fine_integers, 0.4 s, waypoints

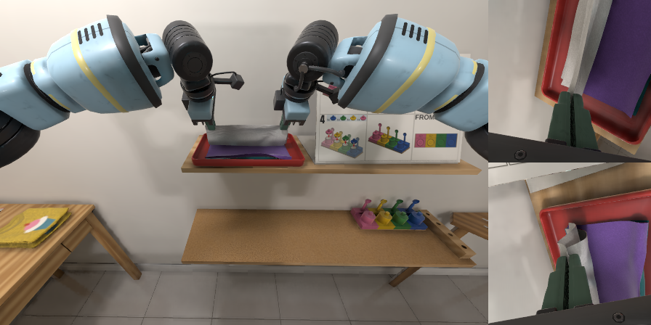R 549 -117 534, 54 1 -84, -84 1 -54, 2. L 551 96 533, 53 -1 -85, -85 0 -53, 2. Base. Head 0 34. Camera 95 0 712, 82 0 -57, 0 -100 0
54922,-11669,53426,-18911,18969,-5484,197,55058,9584,53339,-19009,19129,-5624,196,0,0,0,-2,6021

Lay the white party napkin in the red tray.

54094,-11689,52575,-18901,18967,-5513,0,54223,9587,52460,-19010,19122,-5608,0,1,32,0,1,6022
